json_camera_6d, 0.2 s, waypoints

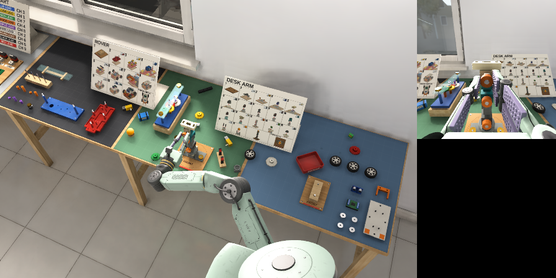R -114 -8 1751, 40 -75 52, 92 32 -25, 24. Base. Camera 1669, -3 -57 -82
{"arm": {"position": [-0.114, -0.008, 1.751], "rotation": [-0.026, -0.576, -0.817, 0.915, 0.315, -0.251], "gripper": 0.024}, "base": [0.000, 0.000, 0.000]}

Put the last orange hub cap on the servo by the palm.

{"arm": {"position": [-0.112, -0.011, 1.753], "rotation": [-0.033, -0.578, -0.815, 0.911, 0.318, -0.263], "gripper": 0.014}, "base": [0.000, 0.000, 0.000]}
